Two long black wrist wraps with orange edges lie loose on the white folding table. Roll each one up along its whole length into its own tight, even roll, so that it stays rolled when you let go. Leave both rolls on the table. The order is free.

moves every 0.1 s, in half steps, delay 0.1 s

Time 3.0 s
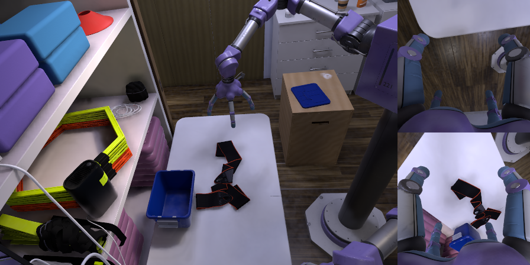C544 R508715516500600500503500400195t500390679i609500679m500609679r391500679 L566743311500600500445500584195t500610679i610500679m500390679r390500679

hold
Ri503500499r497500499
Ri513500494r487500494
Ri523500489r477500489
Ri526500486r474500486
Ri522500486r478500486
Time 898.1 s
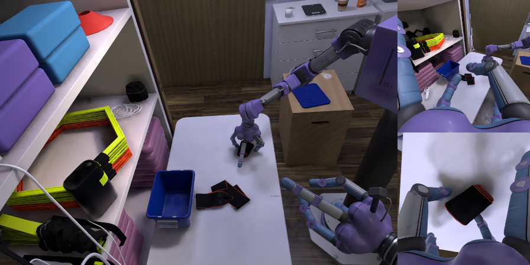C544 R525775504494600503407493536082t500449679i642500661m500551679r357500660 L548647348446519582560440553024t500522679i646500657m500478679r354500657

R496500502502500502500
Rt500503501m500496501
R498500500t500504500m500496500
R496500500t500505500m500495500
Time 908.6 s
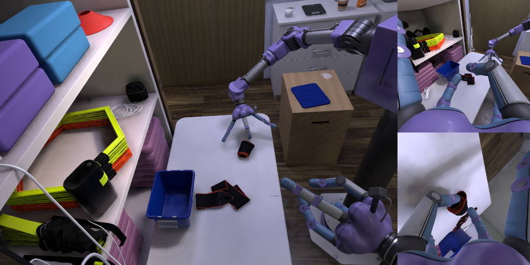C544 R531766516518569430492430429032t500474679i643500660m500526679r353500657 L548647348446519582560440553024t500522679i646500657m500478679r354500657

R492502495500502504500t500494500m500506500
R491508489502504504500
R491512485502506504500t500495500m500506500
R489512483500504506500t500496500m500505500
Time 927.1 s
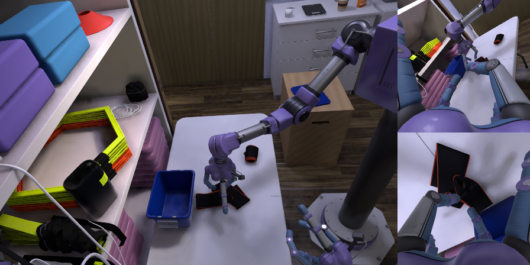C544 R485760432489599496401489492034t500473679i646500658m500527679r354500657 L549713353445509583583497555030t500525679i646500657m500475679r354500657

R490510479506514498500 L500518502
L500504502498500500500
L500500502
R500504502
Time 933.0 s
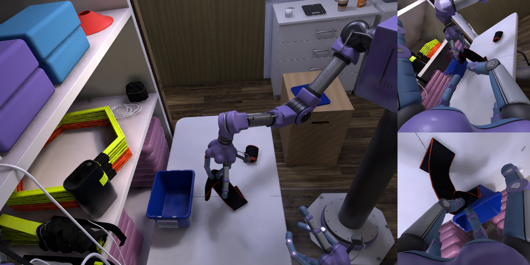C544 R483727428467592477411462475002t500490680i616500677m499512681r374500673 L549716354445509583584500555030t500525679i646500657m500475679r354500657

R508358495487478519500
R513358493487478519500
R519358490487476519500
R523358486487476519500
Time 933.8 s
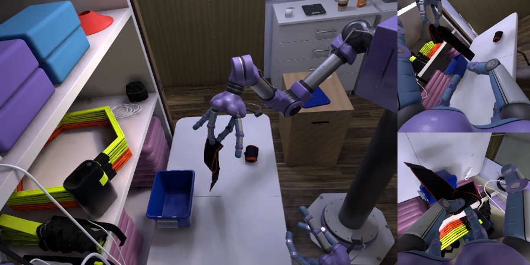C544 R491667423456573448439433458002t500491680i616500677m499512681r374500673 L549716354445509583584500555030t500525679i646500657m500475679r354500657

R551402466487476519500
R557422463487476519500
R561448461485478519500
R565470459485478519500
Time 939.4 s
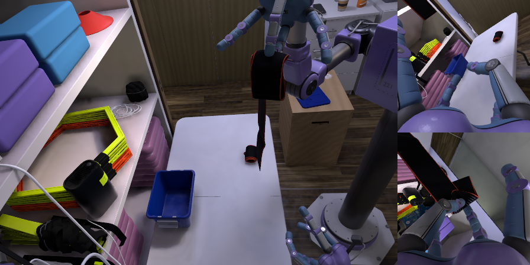C544 R531574396460547421479412458001t500491680i616500677m498512681r374500673 L549716354445509583584500555030t500525679i646500657m500475679r354500657

hold
hold
hold
hold
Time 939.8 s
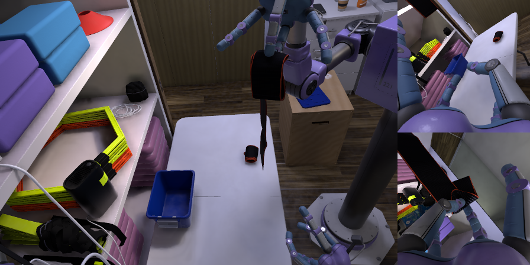C544 R531574396460547421479412458001t500491680i616500677m498512681r374500673 L549716354445509583584500555030t500525679i646500657m500475679r354500657

hold
hold
hold
hold
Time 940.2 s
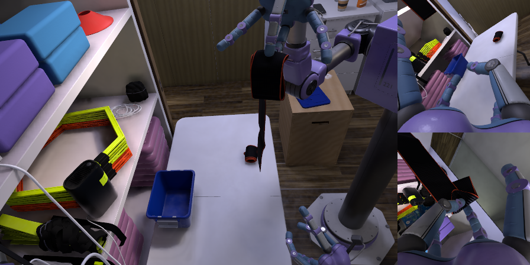C544 R531574396460547421479412458001t500491680i616500677m498512681r374500673 L549716354445509583584500555030t500525679i646500657m500475679r354500657

hold
hold
hold
hold
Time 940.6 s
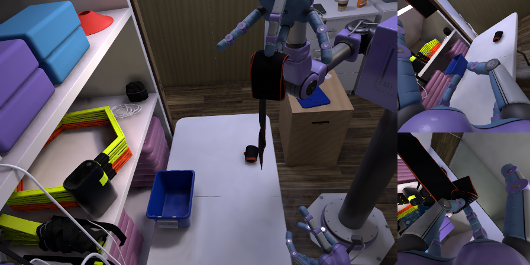C544 R531574396460547421479412458001t500491680i616500677m498512681r374500673 L549716354445509583584500555030t500525679i646500657m500475679r354500657

hold
hold
hold
hold
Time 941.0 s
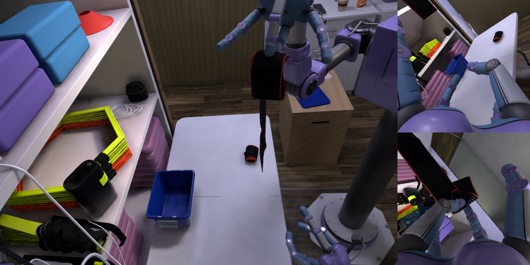C544 R531574396460547421479412458001t500491680i616500677m498512681r374500673 L549716354445509583584500555030t500525679i646500657m500475679r354500657

hold
hold
hold
hold
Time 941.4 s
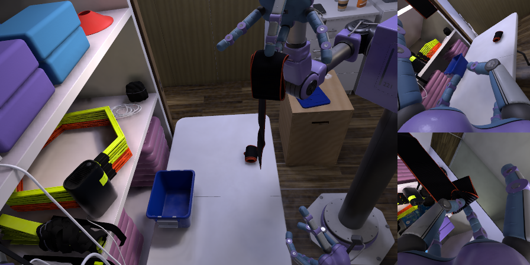C544 R531574396460547421479412458001t500491680i616500677m498512681r374500673 L549716354445509583584500555030t500525679i646500657m500475679r354500657

hold
hold
hold
hold
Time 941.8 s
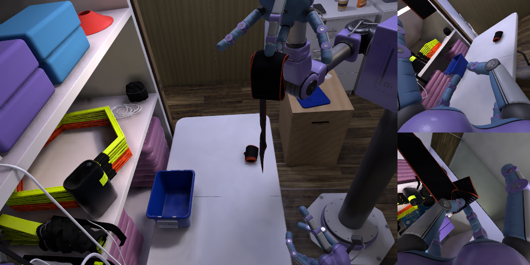C544 R531574396460547421479412458001t500491680i616500677m498512681r374500673 L549716354445509583584500555030t500525679i646500657m500475679r354500657

hold
hold
hold
hold
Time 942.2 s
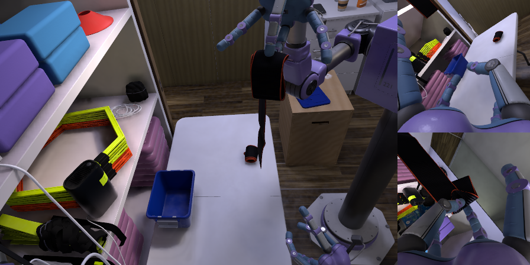C544 R531574396460547421479412458001t500491680i616500677m498512681r374500673 L549716354445509583584500555030t500525679i646500657m500475679r354500657

hold
hold
hold
hold
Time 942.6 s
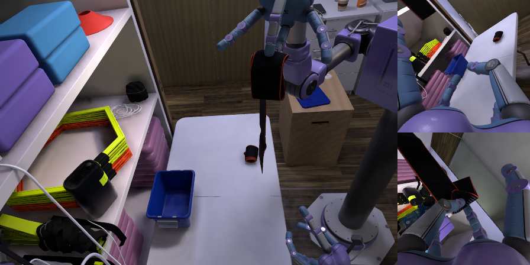C544 R531574396460547421479412458001t500491680i616500677m498512681r374500673 L549716354445509583584500555030t500525679i646500657m500475679r354500657

hold
hold
hold
hold
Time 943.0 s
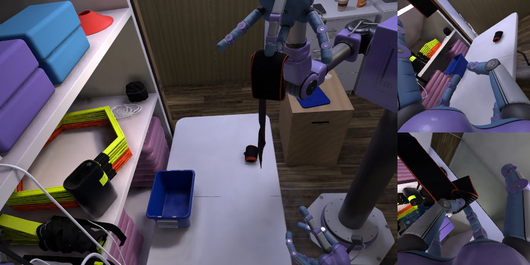C544 R531574396460547421479412458001t500491680i616500677m498512681r374500673 L549716354445509583584500555030t500525679i646500657m500475679r354500657

hold
hold
hold
hold
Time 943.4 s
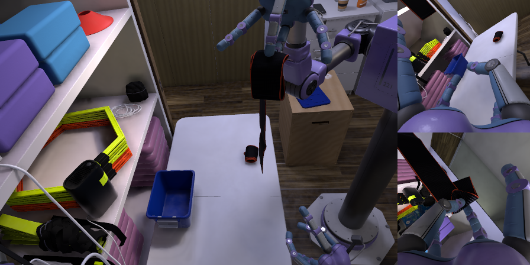C544 R531574396460547421479412458001t500491680i616500677m498512681r374500673 L549716354445509583584500555030t500525679i646500657m500475679r354500657

hold
hold
hold
hold
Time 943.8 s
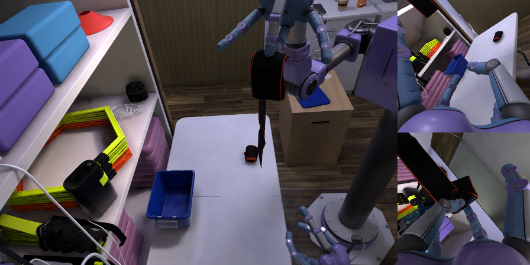C544 R531574396460547421479412458001t500491680i616500677m498512681r374500673 L549716354445509583584500555030t500525679i646500657m500475679r354500657

hold
hold
hold
hold
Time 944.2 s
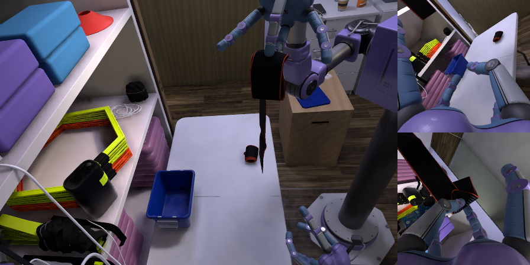C544 R531574396460547421479412458001t500491680i616500677m498512681r374500673 L549716354445509583584500555030t500525679i646500657m500475679r354500657

hold
hold
hold
hold
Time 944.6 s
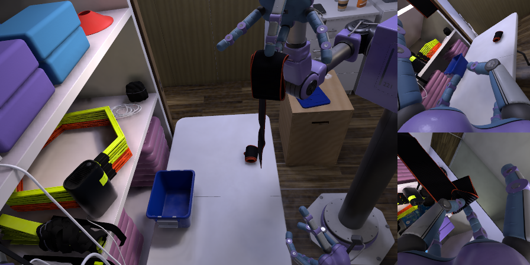C544 R531574396460547421479412458001t500491680i616500677m498512681r374500673 L549716354445509583584500555030t500525679i646500657m500475679r354500657

hold
hold
hold
R498500500500496500500 L500492502t500502500m500498500
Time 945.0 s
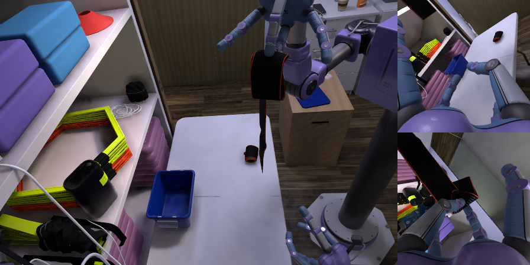C544 R531574396460547421479412458001t500491680i616500677m498512681r374500673 L549716354445509583584500555030t500525679i646500657m500475679r354500657

R496500502500490500500 L500480502
R494500504500486500500 L498470504502500502500
R494500504500480500500 L498462506
R492500503500474500500 L497450508504500502500
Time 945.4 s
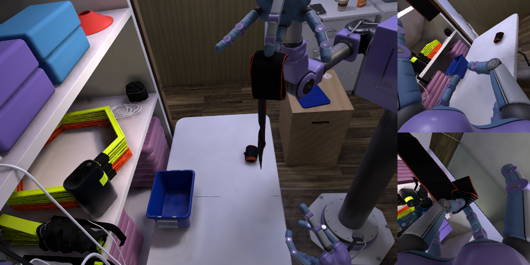C544 R530574396465547419481412457001t500491680i616500677m498512681r374500673 L549712354445508583584500555033t500526679i646500657m500474679r354500657

R490500505498470500500 L497440508504500502500
R490500505498468500500 L497436510
R490500505500468500500 L499436510504500504500
R488500505500470500500 L499436510
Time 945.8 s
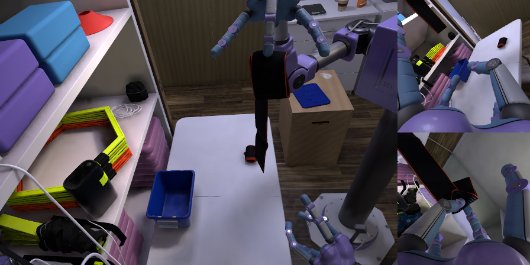C544 R529574397482547414491412454001t500491680i616500677m498512681r374500673 L548700356445506583583500555033t500526679i646500657m500473679r354500657

R488500505498470500500 L499438508504500504500
R490500505498468500500 L497436508
R490500503500470500500 L497438508504502502500
R490500503500474500500 L497444508504502502500
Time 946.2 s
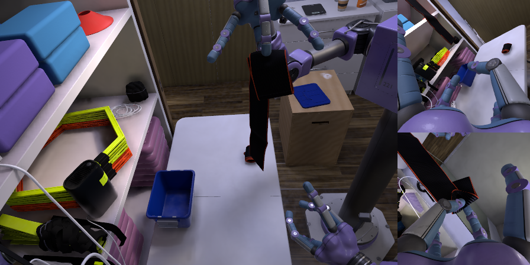C544 R528574397503547412502412453001t500491680i616500677m498512681r374500673 L548687358445503583583500555033t500526679i646500657m500473679r354500657

R494500502498478500500 L498454506
R494500502498484498500 L498466504502500502500
R496500500500490500500 L498476502
R498500500500494500500 L500488502502500502500
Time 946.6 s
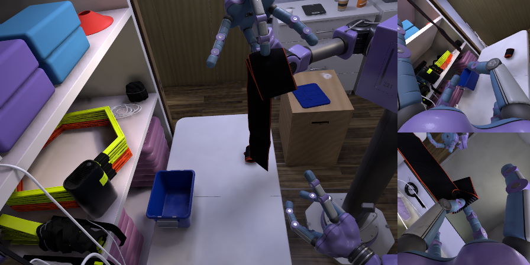C544 R527574398518546413509411455001t500491680i616500677m498512681r374500673 L547676359445501584584500555033t500526679i646500657m500473679r354500657

R500500500
hold
hold
hold
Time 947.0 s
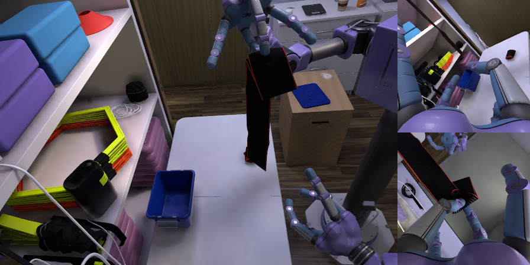C544 R527574398520546414510411455001t500491680i616500677m498512681r374500673 L547675360445500584584500555033t500526679i646500657m500473679r354500657

hold
hold
hold
hold
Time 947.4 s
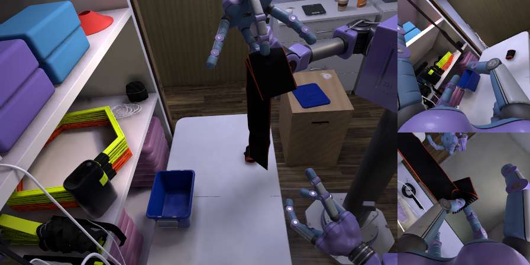C544 R527574398520546414510411455001t500491680i616500677m498512681r374500673 L547675360445500584584500555033t500526679i646500657m500473679r354500657

hold
hold
hold
hold
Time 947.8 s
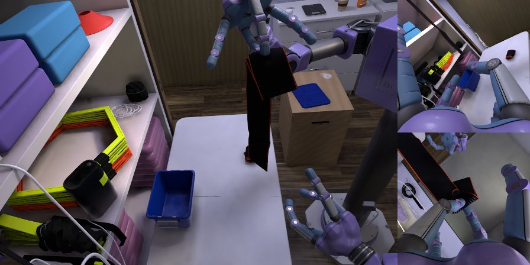C544 R527574398520546414510411455001t500491680i616500677m498512681r374500673 L547675360445500584584500555033t500526679i646500657m500473679r354500657

hold
hold
hold
hold
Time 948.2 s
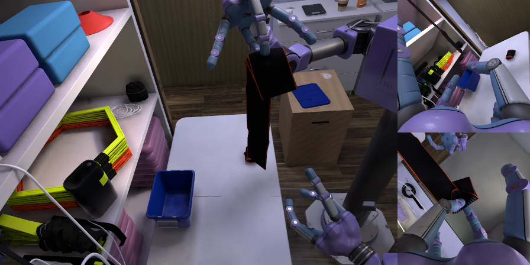C544 R527574398520546414510411455001t500491680i616500677m498512681r374500673 L547675360445500584584500555033t500526679i646500657m500473679r354500657

hold
hold
hold
hold
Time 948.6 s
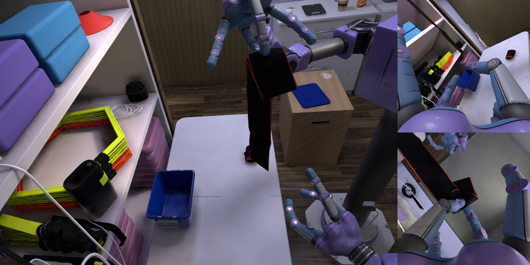C544 R527574398520546414510411455001t500491680i616500677m498512681r374500673 L547675360445500584584500555033t500526679i646500657m500473679r354500657

hold
hold
hold
hold
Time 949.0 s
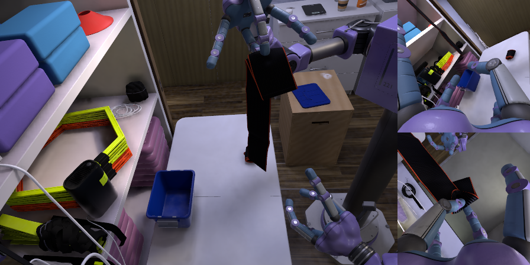C544 R527574398520546414510411455001t500491680i616500677m498512681r374500673 L547675360445500584584500555033t500526679i646500657m500473679r354500657

hold
hold
hold
hold
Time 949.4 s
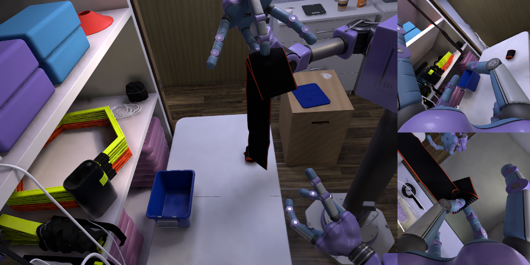C544 R527574398520546414510411455001t500491680i616500677m498512681r374500673 L547675360445500584584500555033t500526679i646500657m500473679r354500657

hold
hold
hold
hold
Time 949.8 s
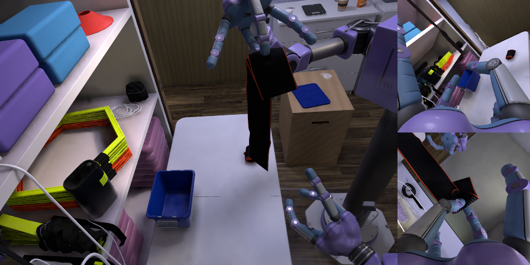C544 R527574398520546414510411455001t500491680i616500677m498512681r374500673 L547675360445500584584500555033t500526679i646500657m500473679r354500657

hold
hold
hold
hold
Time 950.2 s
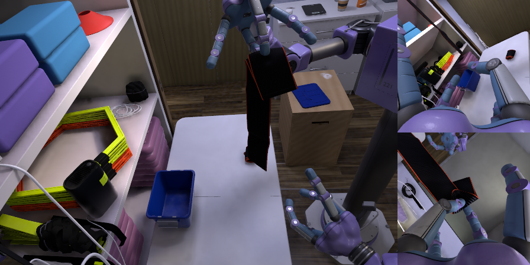C544 R527574398520546414510411455001t500491680i616500677m498512681r374500673 L547675360445500584584500555033t500526679i646500657m500473679r354500657

hold
hold
hold
hold
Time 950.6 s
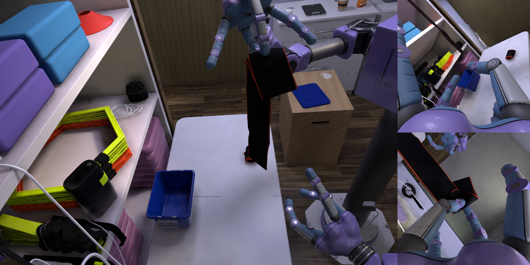C544 R527574398520546414510411455001t500491680i616500677m498512681r374500673 L547675360445500584584500555033t500526679i646500657m500473679r354500657

L491498513500498500500
L482494529500496500500
L472490548502494502500
L465486559502492502500
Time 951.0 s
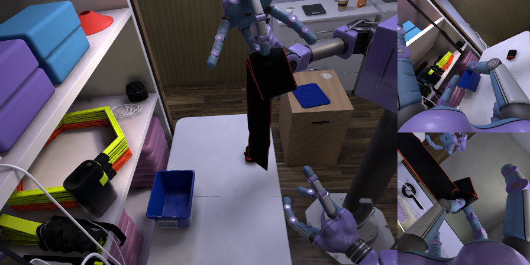C544 R527574398520546414510411455001t500491680i616500677m498512681r374500673 L545675363444500583583500556033t500526679i646500657m500473679r354500657

L461488565502492502500
L463488563502492502500
L470490553502494502500
L479492538502496502500
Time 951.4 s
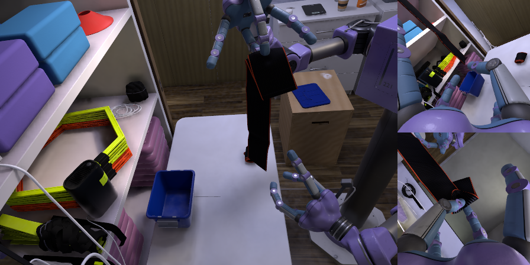C544 R527574398520546414510411455001t500491680i616500677m498512681r374500673 L537672376440498580580500560034t500526679i646500657m500473679r354500657

L489496519
hold
hold
hold
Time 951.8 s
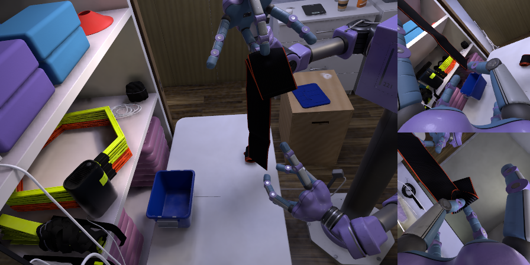C544 R527574398520546414510411455001t500491680i616500677m498512681r374500673 L534671381438497579579500562034t500526679i646500657m500473679r354500657

L500500500
hold
hold
hold
L487500507t500498499i499500501m500503498r501500501
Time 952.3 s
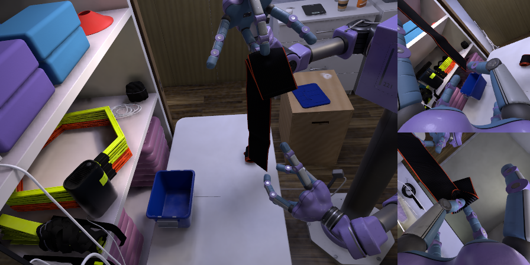C544 R527574398520546414510411455001t500491680i616500677m498512681r374500673 L534671381438497579579500562034t500526679i646500657m500473679r354500657

L475500514t500495498i494500505m500508497r504500504
L472500520t500499499i500500501m500502499r500500501
L478502522t500497499i498500502m500504499r503500502
L485500519t500495498i492500506m500506497r507500506
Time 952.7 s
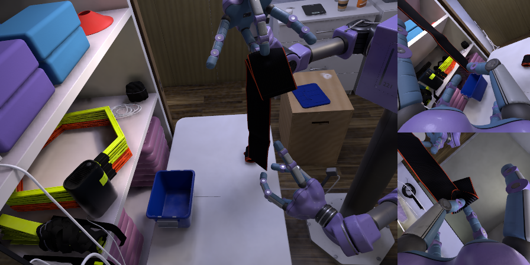C544 R527574398520546414510411455001t500491680i616500677m498512681r374500673 L530671383439497579579500561025t500523677i643500660m500478677r356500659

L489500513t500495498i492500506m500507497r509500508
L494500506t500501502i504500497m500498502r494500494
Lt500503502i507500494m500497502r492500493
Lt500505502i507500494m500493503r491500492
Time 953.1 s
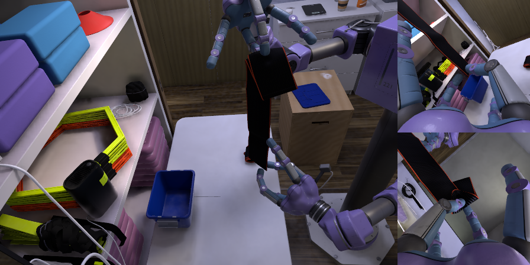C544 R527574398520546414510411455001t500491680i616500677m498512681r374500673 L528671386439497579579500562017t500520676i639500664m500483675r363500665

Lt500499500i501500499m500501500r498500498
Lt500496501i504500496m500502502r498500498
Lt500496500m500502501
Lt500496501m500503501
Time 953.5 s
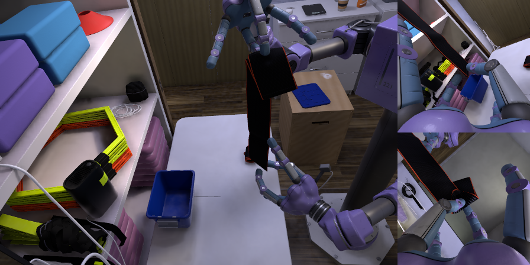C544 R527574398520546414510411455001t500491680i616500677m498512681r374500673 L528671386438497579579500562022t500521678i642500661m500479678r356500659

Lt500495500m500505500
hold
Lt500495500m500505500
Lt500495500m500505500
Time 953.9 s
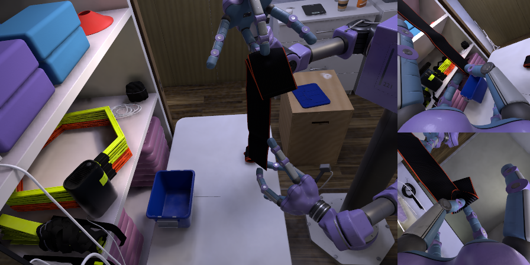C544 R527574398520546414510411455001t500491680i616500677m498512681r374500673 L528671386438497579579500562013t500516679i641500662m500483679r354500657

Lt500495500m500505500
Lt500495500m500506500
Lt500495500m500506500
Lt500495500m500507501
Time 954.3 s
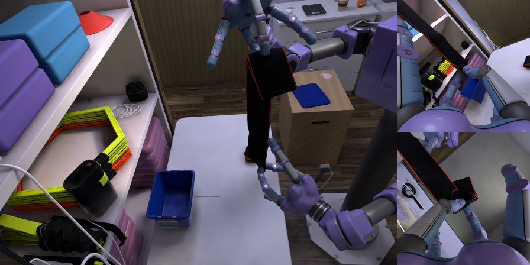C544 R527574398520546414510411455001t500491680i616500677m498512681r374500673 L528671386438497579579500562002t500510679i641500662m500489679r354500657

Lt500493500m500508500
Lt500492499m500509498
Lt500491495i503500497m500513495r502500502
Lt500488492i499500501m500519491r506500505
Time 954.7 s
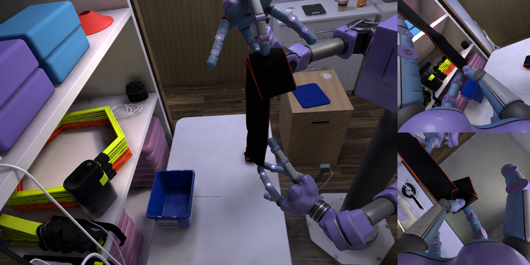C544 R527574398520546414510411455001t500491680i616500677m498512681r374500673 L528671386438497579579500562000t500508682i641500662m500490683r354500657

Lt500488492i495500504m500520491r508500506
Li493500505r508500506
Li493500505r508500506
Li493500505r508500505
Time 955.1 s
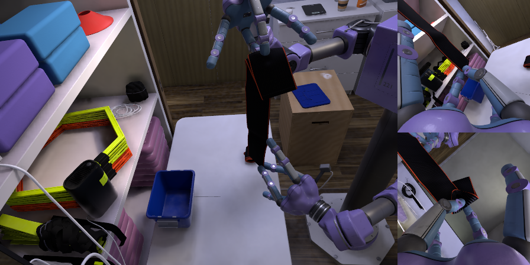C544 R527574398520546414510411455001t500491680i616500677m498512681r374500673 L528671386438497579579500562000t500509681i636500666m500492683r362500663

Li492500505r508500505
Lr508500505
Li495500503r507500504
Li495500503r507500504
